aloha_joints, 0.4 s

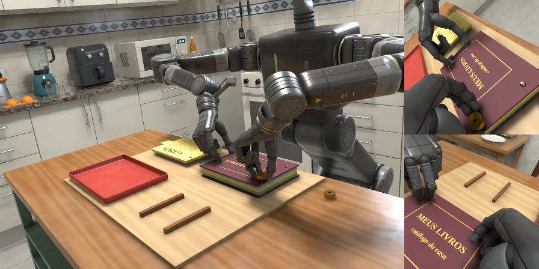R joints 95 42 -101 123 -129 46 -89, 430 -4 56, -13 45 -88, 96 27 0, 33, tips 15 13 124, 15 79 126, 6 44 74, -10 40 67, -22 39 60. L joints 97 48 -96 89 125 -68 -67, 478 170 62, 0 1 -100, 18 98 1, 30, tips 15 -24 125, 24 -69 125, 6 -70 125, -10 -40 66, -22 -39 60. Torso joints 239. Base. Camera 1057 673 395, -61 -74 -29, -75 66 -12
[1.696, 0.833, -1.678, 1.555, 2.179, -1.193, -1.169, 0.32, 0.015, -0.024, 0.125, 0.024, -0.069, 0.125, 0.006, -0.070, 0.125, -0.010, -0.040, 0.066, -0.022, -0.039, 0.060, 1.663, 0.727, -1.765, 2.142, -2.257, 0.798, -1.546, 0.35, 0.015, 0.013, 0.124, 0.015, 0.079, 0.126, 0.006, 0.044, 0.074, -0.010, 0.040, 0.067, -0.022, 0.039, 0.060, 0.239, 0.000, 0.000, 0.000]

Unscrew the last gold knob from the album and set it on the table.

[1.683, 0.545, -1.679, 1.214, 2.216, -1.742, -1.952, 0.32, 0.015, -0.024, 0.125, 0.024, -0.069, 0.125, 0.006, -0.070, 0.125, -0.010, -0.040, 0.066, -0.021, -0.039, 0.060, 1.648, 0.726, -1.769, 2.143, -2.282, 0.797, -1.538, 0.35, 0.012, 0.013, 0.124, 0.015, 0.080, 0.125, 0.006, 0.044, 0.075, -0.010, 0.040, 0.067, -0.021, 0.039, 0.060, 0.240, 0.000, 0.000, 0.000]
